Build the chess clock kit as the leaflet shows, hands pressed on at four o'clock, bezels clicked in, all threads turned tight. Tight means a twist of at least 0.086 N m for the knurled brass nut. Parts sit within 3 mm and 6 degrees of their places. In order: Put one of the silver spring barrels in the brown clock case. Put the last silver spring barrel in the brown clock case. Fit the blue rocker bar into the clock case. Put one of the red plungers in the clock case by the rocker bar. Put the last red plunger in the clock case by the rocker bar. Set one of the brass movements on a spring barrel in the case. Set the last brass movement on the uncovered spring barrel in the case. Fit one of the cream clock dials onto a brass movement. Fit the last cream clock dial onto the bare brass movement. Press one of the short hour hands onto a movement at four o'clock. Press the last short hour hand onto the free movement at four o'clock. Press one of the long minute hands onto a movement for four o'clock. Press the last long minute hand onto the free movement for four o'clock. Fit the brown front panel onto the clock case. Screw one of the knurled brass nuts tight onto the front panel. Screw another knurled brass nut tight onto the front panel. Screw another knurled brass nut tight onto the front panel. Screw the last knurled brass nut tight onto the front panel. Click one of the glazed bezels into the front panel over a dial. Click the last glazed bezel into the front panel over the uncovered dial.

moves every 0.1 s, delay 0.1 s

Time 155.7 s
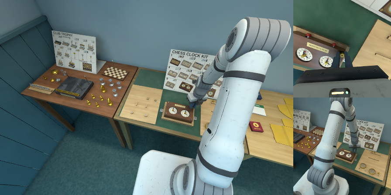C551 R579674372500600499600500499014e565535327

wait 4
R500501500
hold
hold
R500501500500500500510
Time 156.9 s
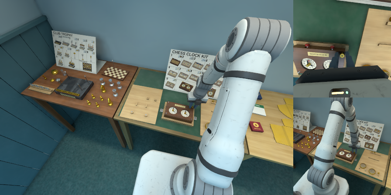C551 R579674372500600500600500491019e565535327

R500499500499465500500
R500499500499449500500
R500500500500444500500
R500500499500444500500
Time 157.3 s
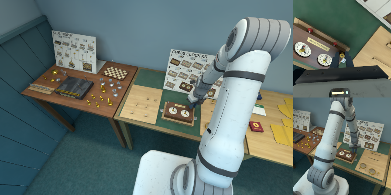C551 R579674372501600500585500552019e565535327

R500499499500444500500
R499499500499443501500
R500500500499443501500
R500500500500444500500
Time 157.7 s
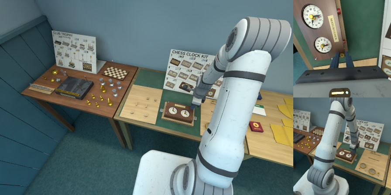C551 R579674372500600499518501598019e565535327

R500500500500444500500
R500500500500443500500
R500500500499443500500
R500500500499443500500
